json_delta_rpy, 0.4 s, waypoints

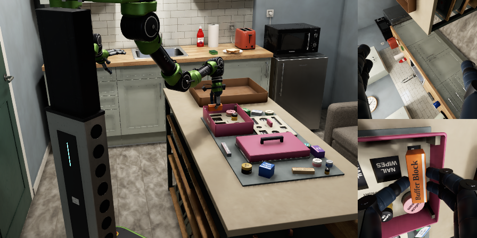R 674 -234 103, 21 20 -96, 65 70 29, 21, tips 0 -19 145, 12 19 146, -12 19 146. L 500 351 314, 89 -10 -45, -37 45 -82, 126, tips 0 75 145, 12 -74 147, -12 -74 147. Base. Camera -1055 -1222 827, 75 54 -38, 58 -82 -2

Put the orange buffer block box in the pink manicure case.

{"right": {"position": {"x": 5.3, "y": 2.7, "z": -27.7}, "rotation": {"roll": 0.8, "pitch": 0.6, "yaw": -2.1}, "grip": 0.04, "thumb": {"thumb_x": 0.0, "thumb_y": 6.9, "thumb_z": -2.0}, "index": {"index_x": 0.0, "index_y": -5.6, "index_z": -1.6}, "middle": {"middle_x": 0.0, "middle_y": -6.6, "middle_z": -1.9}}, "left": {"position": {"x": -1.5, "y": -0.2, "z": 0.6}, "rotation": {"roll": 0.1, "pitch": -0.1, "yaw": 0.0}}}
